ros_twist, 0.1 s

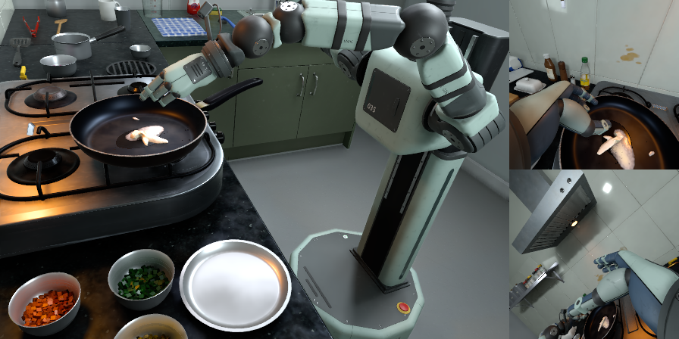R 457 -298 1315, 36 92 14, 92 -38 13, 81, tips 13 -10 103, 18 89 104, 3 90 105, -11 90 102. L 729 49 1090, 52 -57 -64, -74 -68 0, 22, tips 12 -15 104, 12 -63 105, 5 -37 63, -8 -34 56. Camera 823 690 1373, -36 -74 -57, -92 38 9

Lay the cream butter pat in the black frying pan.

right_twist: {linear: {x: 0.000, y: 0.000, z: 0.000}, angular: {x: 0.00, y: 0.00, z: 0.00}}
right_gripper: {position: 0.081}
right_thumb: {thumb_x: 0.000, thumb_y: 0.000, thumb_z: 0.000}
right_index: {index_x: 0.000, index_y: 0.000, index_z: 0.000}
right_middle: {middle_x: 0.000, middle_y: 0.000, middle_z: 0.000}
right_ring: {ring_x: 0.000, ring_y: 0.000, ring_z: 0.000}
left_twist: {linear: {x: 0.000, y: 0.007, z: 0.012}, angular: {x: 0.00, y: 0.00, z: 0.00}}
left_gripper: {position: 0.022}
left_thumb: {thumb_x: 0.000, thumb_y: 0.000, thumb_z: 0.000}
left_index: {index_x: 0.000, index_y: 0.000, index_z: 0.000}
left_middle: {middle_x: 0.000, middle_y: 0.000, middle_z: 0.000}
left_ring: {ring_x: 0.000, ring_y: 0.000, ring_z: 0.000}
